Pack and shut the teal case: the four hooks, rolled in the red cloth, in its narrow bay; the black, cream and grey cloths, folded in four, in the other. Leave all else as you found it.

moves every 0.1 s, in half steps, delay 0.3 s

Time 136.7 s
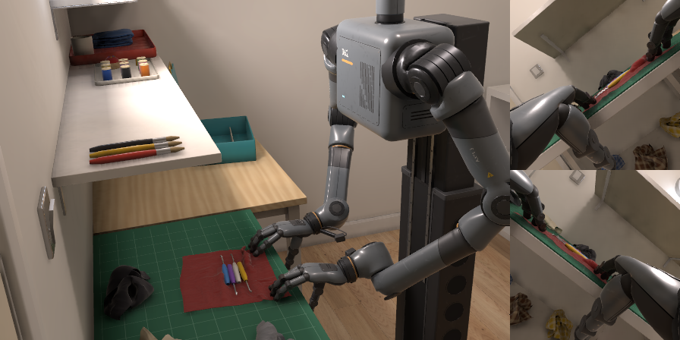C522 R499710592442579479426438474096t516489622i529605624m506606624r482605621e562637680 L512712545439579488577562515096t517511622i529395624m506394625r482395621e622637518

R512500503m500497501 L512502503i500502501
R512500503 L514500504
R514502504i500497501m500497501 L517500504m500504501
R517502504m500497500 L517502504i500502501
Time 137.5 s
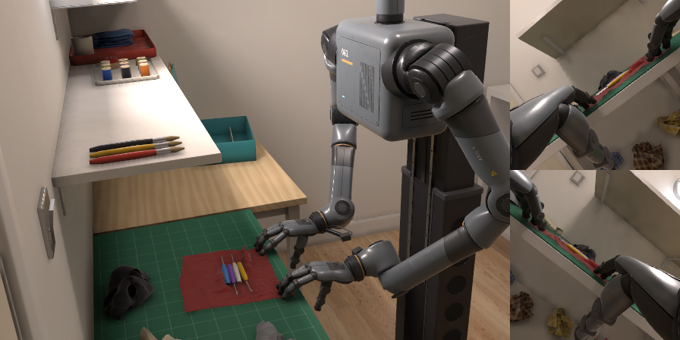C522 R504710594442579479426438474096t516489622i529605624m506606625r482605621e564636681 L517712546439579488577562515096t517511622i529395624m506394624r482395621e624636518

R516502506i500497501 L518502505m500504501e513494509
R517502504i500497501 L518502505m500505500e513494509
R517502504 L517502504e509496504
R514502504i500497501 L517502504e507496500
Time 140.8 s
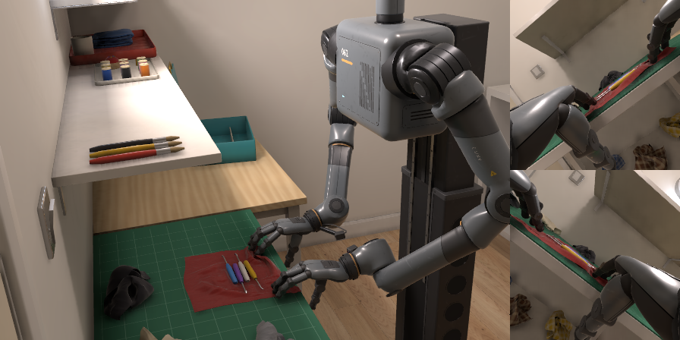C522 R499708592442579479426438474095t516489622i528596626m506605625r482605621e562636681 L513710545440579488577561515096t517511622i529398625m506395625r482395621e624636518

R498508499 Li500498499
L502504501
R502506501 L503502502i500498499
R504506501i499494502 L506502502
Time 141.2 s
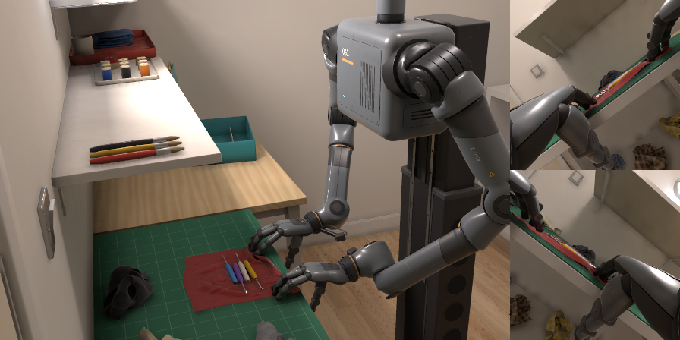C522 R499709592441578479426438474096t516489622i528600625m506605625r482605621e562637681 L513712545439579488577562515096t517511622i529397625m506395625r482395621e622637518

R508504503i499492502 L508502503
R511504502i499490502 L509502504
R512504503i499489502 L512502503i500498499
R515504503 L513502502i500497499
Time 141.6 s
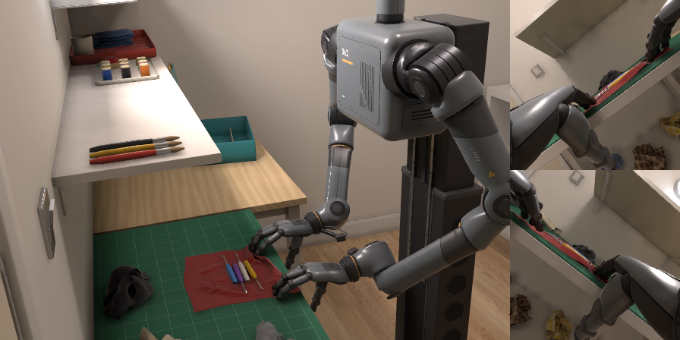C522 R500710593441578479426438475096t516489622i529602624m506605625r482605621e562637681 L514712545439579488577562515096t517511622i529397624m506395625r482395621e623637518

R517504504i499487503 L515502503
R518504505i499487503e515498503 L514502504e512496508
R518504505 L514500504m500502500
R518504505i499488502 L514500504
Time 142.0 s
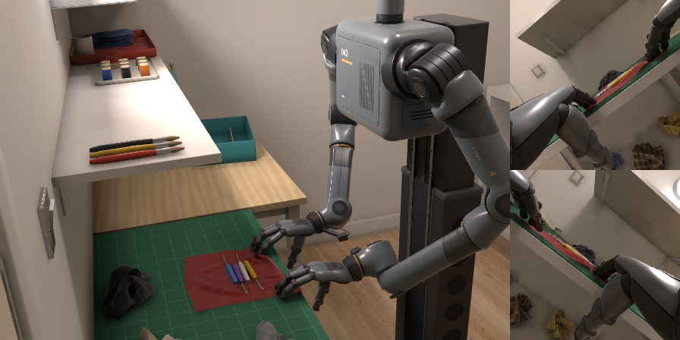C522 R501710593441578479426438475096t516489622i529601625m506605625r482605621e563636681 L516712546439579488577562515096t517511622i529396624m506394625r482395621e624636518

R518506505i499489502 L514500504i500500499m500503500
R519506503 L512500503i500501500
R521506504 L515500503
R520504506 L515502503m500502501
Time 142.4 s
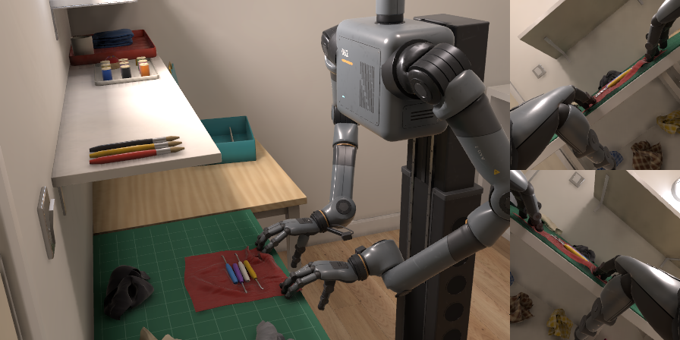C522 R504709594441578479426438475096t516489622i528600625m506605625r482605621e565636682 L519712547440579488577562515096t517511622i529395624m506394624r482395621e626635519

R520504506 L514502504m500502501
R518504505 L514502504
R517504504 L514502504
R517504504 L514502504
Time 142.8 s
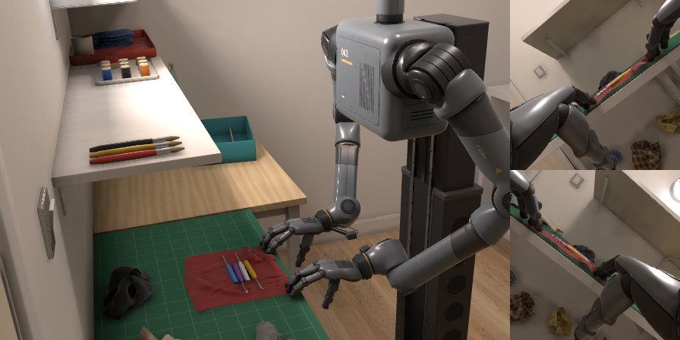C522 R508710595441578479426438475096t516489622i528600625m506605625r482605621e566635682 L522712547439579488577562515096t517511622i529396624m506395624r482395621e628634518

R514504504 L512502503
R514504504 L511502502i500498499
R514504504 L511502502
hold
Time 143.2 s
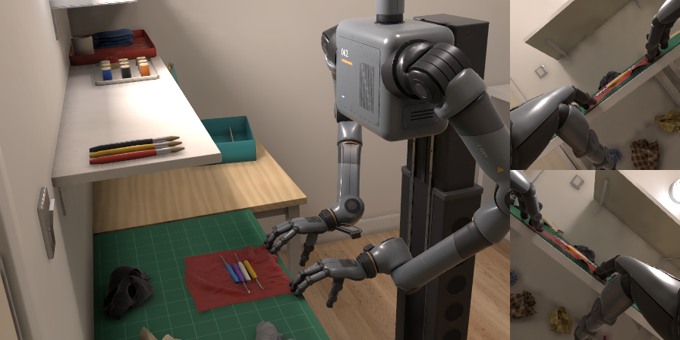C522 R510710595441578479426438475096t516489622i528600625m506605625r482605621e567635683 L525712548439579488577562515096t517511622i529397624m506395625r482395621e629633518

R506504502
L503502499
hold
Lm500502500
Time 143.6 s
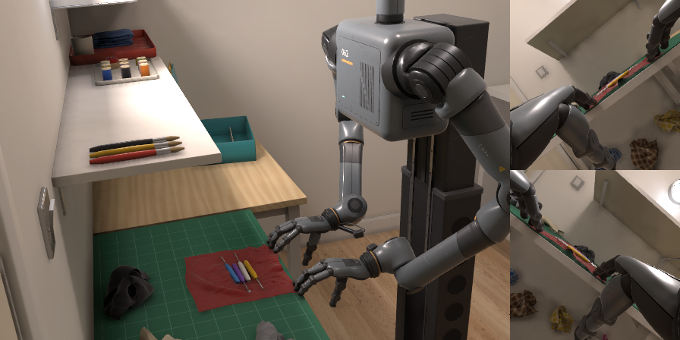C522 R512710596441578479426438475096t516489622i528600625m506605625r482605621e568634683 L526712549439579488577562515096t517511622i529397624m506395625r482395621e630633518

R504502501t501502501i500496502r500496500 Li500497499
R504496501t501506502i500496501m500499500r501493500
R503488502t500507502m500498500r501493500
R502480501502500497500t500506501m500497500
R498474499502500497500t500505501i500497500m500497500r500498500 Li500501500
R498474499501500496500t500498499i500503499r500503500 Lm500503500
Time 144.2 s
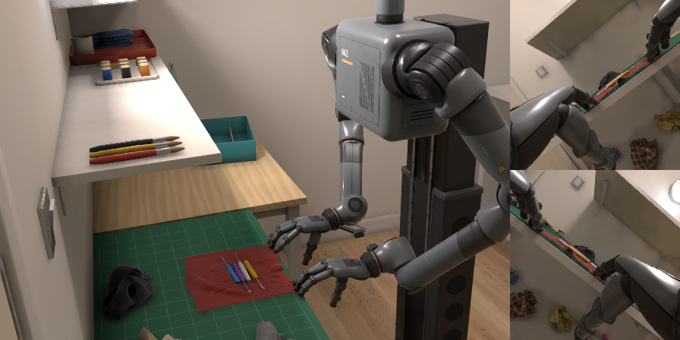C522 R513709596442579479426438474095t517491623i528600625m506605625r483601621e568634683 L527712549439579488577562515096t517511622i529395624m506395624r482395621e630633518

R497478501502498494500t500499500m500499500r500499500
R496478499504496493500t500505501i500501500m500498500r500501500 L500502500i500499500
R492478497506492492500t500501500i500500499r500499500
R487478494505490489500t500501499i500497499m500495500r500499500 Lm500502501
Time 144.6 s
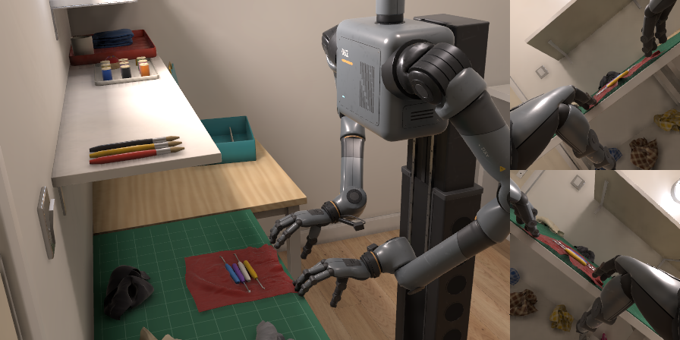C522 R513704596444580480424441474085t517497624i528596626m506601625r483597621e570632686 L527712549439579488577562515096t517511622i529396624m506395624r482395621e630633518

R484478492507488486500t500501500i500499500m500499500r500497500
R482476491509486482500t500498499i500499500m500499500r500499500
R481476489511482481500t500503499i500495500m500495500r500496500
R479478488512482479500t500502499i500496500m500495500r500496500
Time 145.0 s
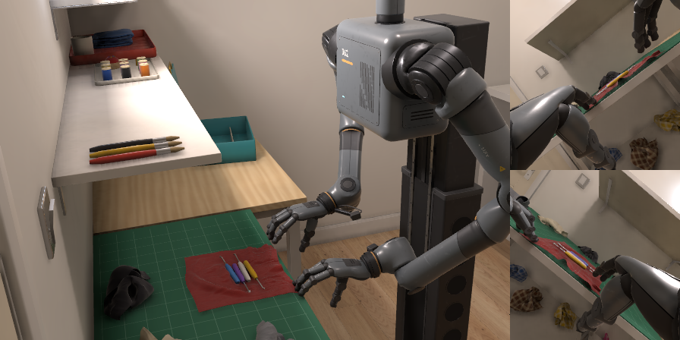C522 R511699596451585480422447467083t517498624i528597625m506599625r483597621e570629690 L527712549439579488577562515096t517511622i529395624m506395624r482395621e630633518

R480482487513482477500t500504500i500496500m500495500r500496500
R482484488512480479500i500499500m500499500r500497500
R483488486512480479500t500508501i500496500m500498500r500496500
R484492487512482479500t500502500i500499500m500498500r500499500
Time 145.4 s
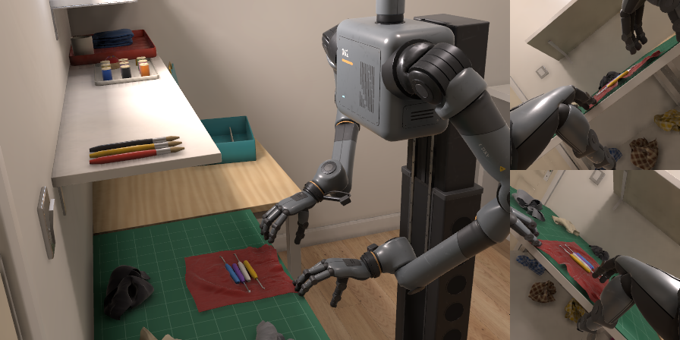C522 R507694593466592482420462453077t517500623i528593625m506594625r483593621e569626693 L527712549439579488577562515096t517511622i529395624m506395625r482395621e630633518

R489496488511480483500t500503500i500496500m500495500r500497500
R493500486508476491500t500499500i500501500m500499500
R494500484505472496500t500505500i500497500m500499500r500497500
R493500481505470496500t499500500i500498500m500498500
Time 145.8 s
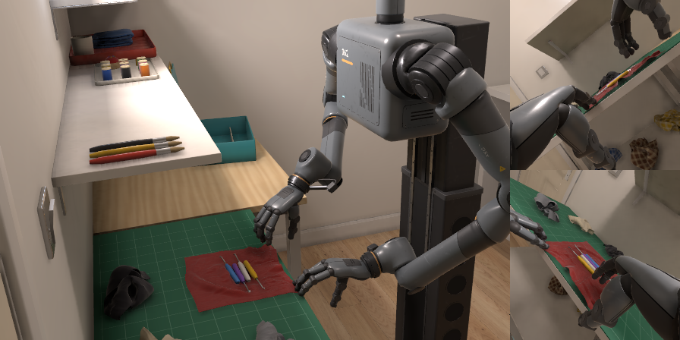C522 R504691590483598487424478439069t517505624i527590625m506592625r484589621e557626694 L527712549439579488577562515096t517511622i529395624m506395625r482395621e630633518

R493500478505468496500t500503500i500496500m500495500r500498500
R492500476504468498500t500503500i500498500m500498500r500498500
R493500474504468498500t500509500i500496500m500498500r500498500e421480488
R493500474505466496500t500502500i500498500m500498500r500498500e416476485
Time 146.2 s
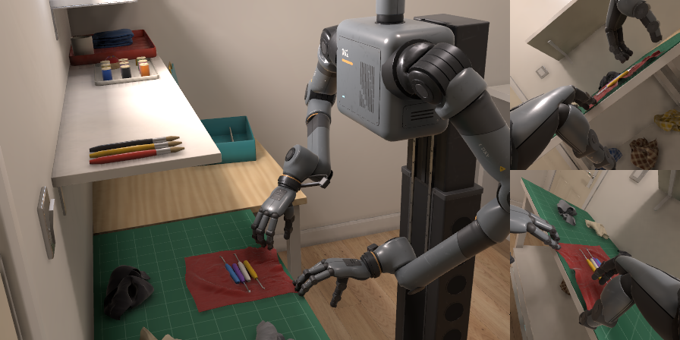C522 R503691586490599489437485424065t517507624i527588625m506589625r484587621e544624695 L527712549439579488577562515096t517511622i529395624m506395625r482395621e630633518

R492500473505466496500t500501500i500498500r500498500
R492500473505468496500t500506499i500494499m500495499
R495498472505468496500t500499500i500499500m500499500r500498500
R495498472505470496500t500505499i500497500m500498500
